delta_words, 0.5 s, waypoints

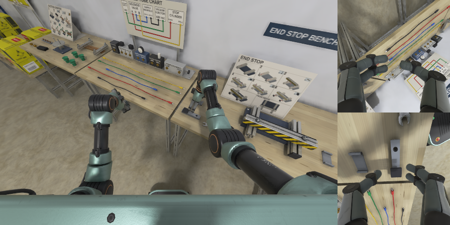R 154 628 502, -10 99 5, -50 0 -87, 54, tips 0 -36 145, 12 35 147, -12 35 147. L -254 532 468, -3 72 70, -50 -61 61, 23, tips 0 20 130, 12 -19 131, -12 -19 130. Base. Head 0 54. Camera 1572, -1 81 58, 100 1 0

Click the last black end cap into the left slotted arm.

R left 6 away 2 tipaway 0 open 1t500500500i500500500m500501500 L left 7 down 3 away 2 tipaway 0t500500500i500500500m500500500 B520533498 E500500
